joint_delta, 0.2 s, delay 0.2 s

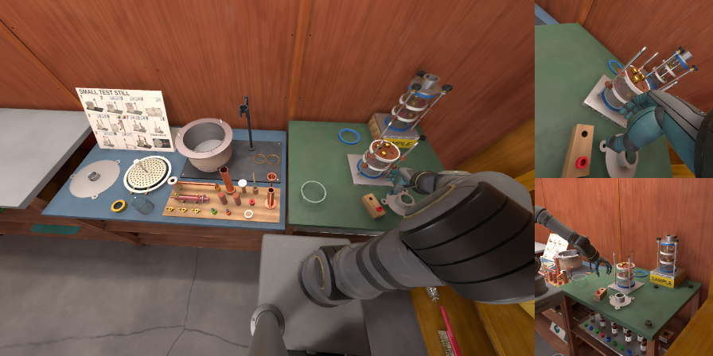R joints -7 -3 -60 130 47 31 -77, 342 -242 140, 2 2 -100, 98 -22 2, 42, tips 13 12 105, 18 67 105, 3 68 105. Torso joints 508. Base. Camera 8 163 667, 54 3 -84, 6 -100 0

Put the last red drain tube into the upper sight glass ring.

R465540386575648531242503t500498500i500502500m500500500 B500500500
